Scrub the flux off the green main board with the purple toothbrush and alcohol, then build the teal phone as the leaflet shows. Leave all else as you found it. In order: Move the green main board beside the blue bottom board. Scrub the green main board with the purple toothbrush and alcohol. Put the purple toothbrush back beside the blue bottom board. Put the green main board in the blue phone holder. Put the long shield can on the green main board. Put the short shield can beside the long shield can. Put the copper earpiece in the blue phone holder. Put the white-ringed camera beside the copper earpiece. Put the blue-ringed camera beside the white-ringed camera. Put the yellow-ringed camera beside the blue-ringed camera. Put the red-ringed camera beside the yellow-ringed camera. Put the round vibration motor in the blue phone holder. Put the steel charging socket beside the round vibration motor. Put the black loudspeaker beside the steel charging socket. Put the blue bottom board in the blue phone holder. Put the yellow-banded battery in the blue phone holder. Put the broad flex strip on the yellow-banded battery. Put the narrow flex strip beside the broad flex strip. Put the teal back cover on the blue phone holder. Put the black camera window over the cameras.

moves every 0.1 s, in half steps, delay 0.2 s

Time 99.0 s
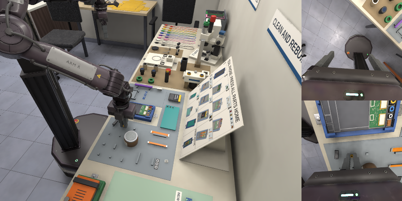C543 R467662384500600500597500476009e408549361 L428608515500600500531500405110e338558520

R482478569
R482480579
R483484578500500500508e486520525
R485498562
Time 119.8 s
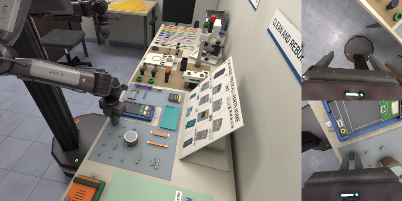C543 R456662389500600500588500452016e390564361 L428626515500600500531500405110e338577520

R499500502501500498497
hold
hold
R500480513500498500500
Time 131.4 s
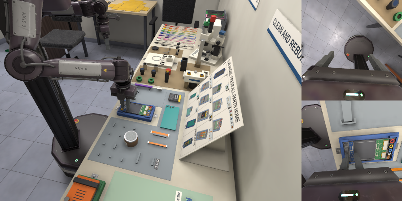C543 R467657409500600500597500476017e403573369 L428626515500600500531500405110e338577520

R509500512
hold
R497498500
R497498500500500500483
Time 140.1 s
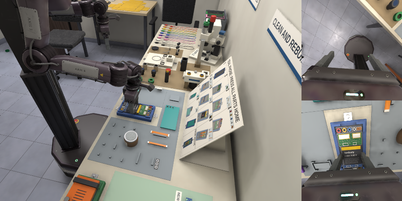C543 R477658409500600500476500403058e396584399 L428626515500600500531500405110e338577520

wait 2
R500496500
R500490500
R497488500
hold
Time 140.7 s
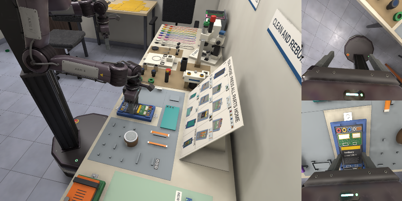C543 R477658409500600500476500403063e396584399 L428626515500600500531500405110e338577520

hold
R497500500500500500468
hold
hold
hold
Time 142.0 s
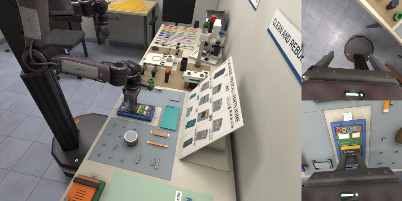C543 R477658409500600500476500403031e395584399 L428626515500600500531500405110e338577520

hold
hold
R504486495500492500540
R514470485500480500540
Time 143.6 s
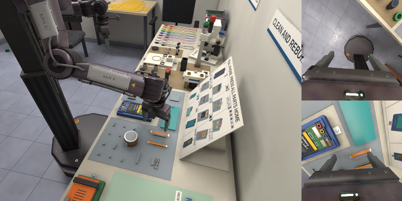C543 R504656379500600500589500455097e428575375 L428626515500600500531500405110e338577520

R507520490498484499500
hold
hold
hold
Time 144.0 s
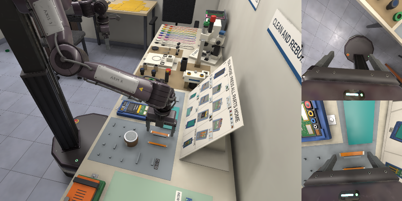C543 R509661374500600500597500476097e435571372 L429626515500600500531500405110e338577520

R499498502
R499504502
R499514502
R499516502501500498497
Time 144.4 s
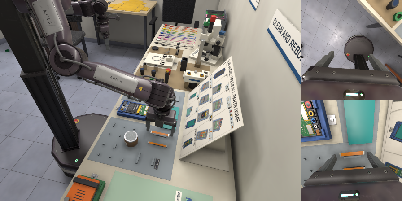C543 R509661374500600500597500475097e435571372 L428626515500600500531500405110e338577520

R498512503
R496506502
R497500500500500500496
R500498500500500500497
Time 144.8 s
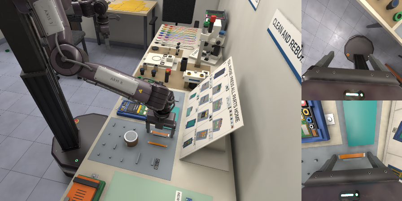C543 R508664375500600500597500475096e435571372 L428626515500600500531500405110e338577520

hold
R497498500500500500497
hold
R497498500500500500497
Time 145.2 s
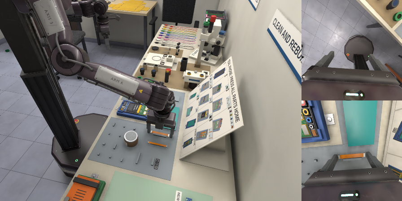C543 R509664375500600500597500475088e435571373 L428626515500600500531500405110e338577520

hold
R497498500500500500497
hold
hold
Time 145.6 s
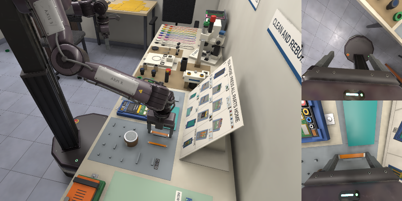C543 R509664375500600500597500475085e435571373 L428626515500600500531500405110e338577520

R496476505
R489456511
R470456535e466514502
R448470561e451524511
R437482575e447526517
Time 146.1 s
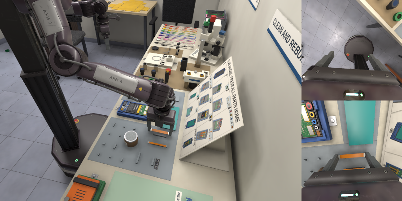C543 R508659376500600500597500475085e434571372 L429626515500600500531500405110e338577520

R435488581
R434492583
R433494580
R436494577
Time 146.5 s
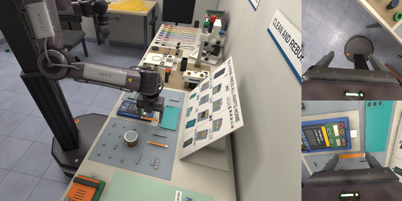C543 R496655390500600500597500475085e422576375 L428626515500600500531500405110e338577520

R438496574
R452506559
R467516540
R483512519
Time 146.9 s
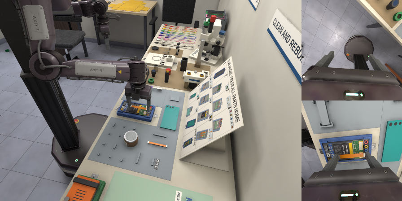C543 R482654407500600500597500475085e412579379 L428626515500600500531500405110e338577520

R494504505
hold
hold
hold
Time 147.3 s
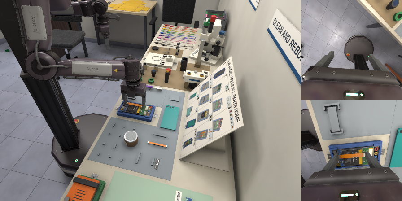C543 R478656413500600500597500475085e409580380 L428626515500600500531500405110e338577520

hold
R497502500
R498504499
R498504499
R499504502
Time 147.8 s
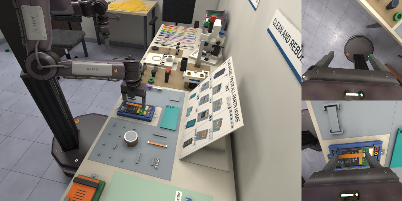C543 R478656413500600500597500475085e409580379 L428626515500600500531500405110e338577520

R499502502
hold
hold
R497498500498500499505
hold
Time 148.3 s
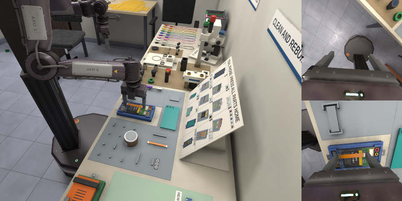C543 R478657413500600500597500475085e409579379 L428626515500600500531500405110e338577520

hold
hold
hold
hold
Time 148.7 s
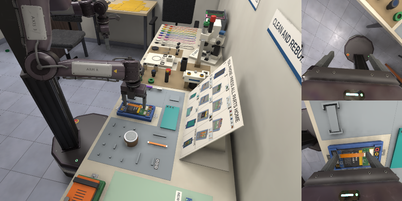C543 R478657413500600500597500475090e409579379 L428626515500600500531500405110e338577520

R500496500
R500490500
R499488502e499506512
Re497504510
hold
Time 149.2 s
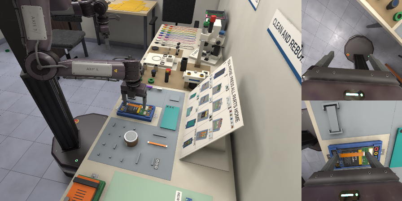C543 R478656412500600500597500475090e409580379 L428626515500600500531500405110e338577520

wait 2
R499500502500500500460
R499500502500500500460
R497498500500500500460
hold
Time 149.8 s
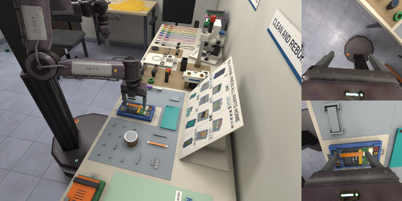C543 R478656413500600500597500475090e408580380 L428626515500600500531500405110e338577520

R498498499500500500460
R500500500500500500460
R499500502500500500460
R499498502500500500460
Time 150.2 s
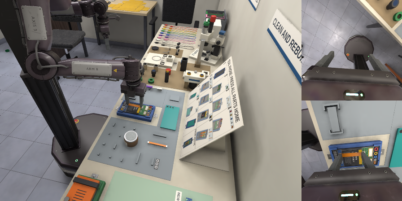C543 R478656413500600500597500475053e408580380 L428626515500600500531500405110e338577520

R497498500500500500469
hold
hold
hold
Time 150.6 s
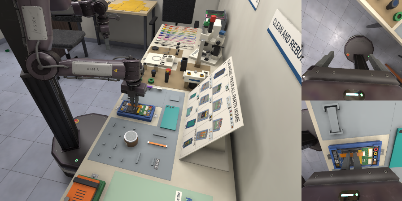C543 R478656413500600500597500475003e409580381 L428626515500600500531500405110e338577520

R499500502
R499504502
R498506499
R498508499
R497508500
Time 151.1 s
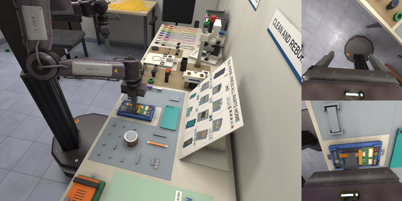C543 R478657413500600500597500475000e409580380 L428626515500600500531500405110e338577520

R497510500
hold
hold
R502488494500506500518
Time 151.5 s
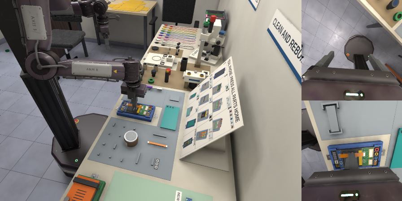C543 R478657413500600500597500475000e409580380 L428626515500600500531500405110e338577520

R509472482500518500500
R524476453500540500500
R534492430500560500500
R539500417500572500500
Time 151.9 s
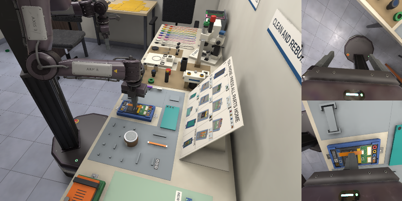C543 R480654410500600500594500466000e409581382 L429626515500600500531500405110e338577520

R543502412500574500500
R544504413500574500500
R543504415498574499500e531502509
R543502415498574499500
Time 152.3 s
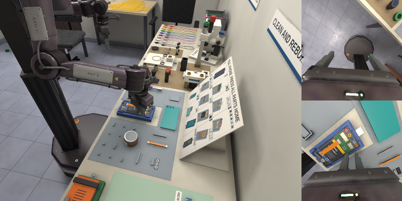C543 R488654393500600500568501427018e413581384 L428626515500600500531500405110e338577520

R542502416498572499500
R542500416498572499500
R540504422498568499500
R532512439498552499500
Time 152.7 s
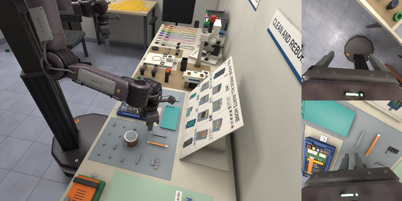C543 R498655374500600500519500402018e421581384 L428626515500600500531500405110e338577520

R520520457498536499500
R509512479498518499500
hold
hold
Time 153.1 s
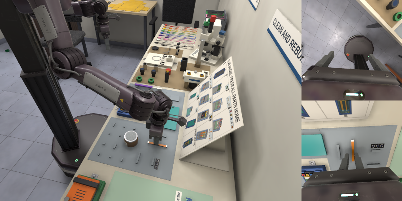C543 R505659360500600500478500403018e428578382 L428626515500600500531500405110e338577520

hold
hold
hold
R499510502
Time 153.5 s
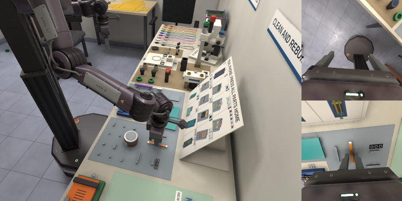C543 R505659360500600500476500403018e428578382 L428626515500600500531500405110e338577520

R499518502500500500497
R499514502
R497508500
hold
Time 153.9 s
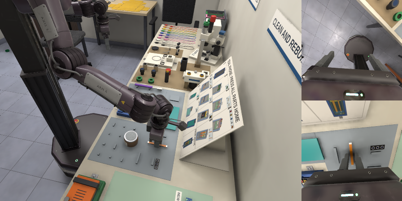C543 R505662360500600500476500403018e429578381 L428626515500600500531500405110e338577520

hold
R499498502500500500497
hold
R499498502500500500497
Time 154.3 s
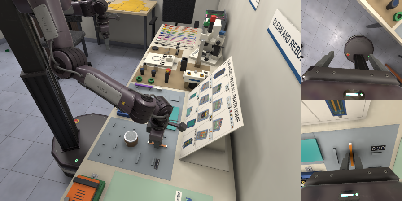C543 R505663360500600500476500403012e429578381 L428626515500600500531500405110e338577520

hold
R497496500500500500497
hold
hold
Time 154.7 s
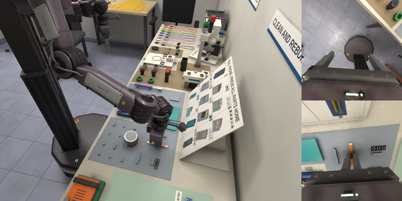C543 R505663360500600500476500403008e429578381 L428626515500600500531500405110e338577520

hold
R493480512
R482462527
R464468553
R447482578
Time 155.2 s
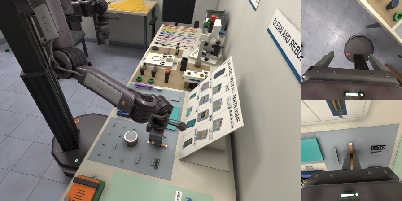C543 R505661361500600500476500403007e428578382 L428626515500600500531500405110e338577520

R440488590
R439488592
R441490593
R442492592
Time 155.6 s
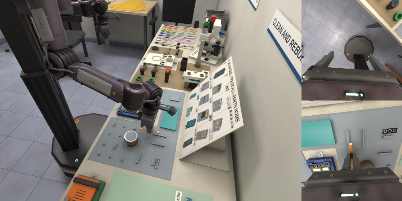C543 R496656375500600500476500403007e417584392 L428626515500600500531500405110e338577520

R443492590
R445492584
R456504567
R470516545
